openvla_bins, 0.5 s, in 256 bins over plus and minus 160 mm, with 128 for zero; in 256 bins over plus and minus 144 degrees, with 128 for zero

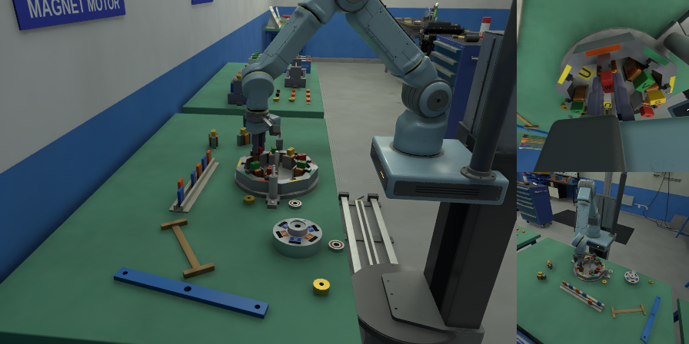R -4 -68 1134, -1 90 43, 72 -29 62, 13. Base. Camera 498, 1 -90 -43

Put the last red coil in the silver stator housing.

128 134 131 128 128 128 2 128 128 128
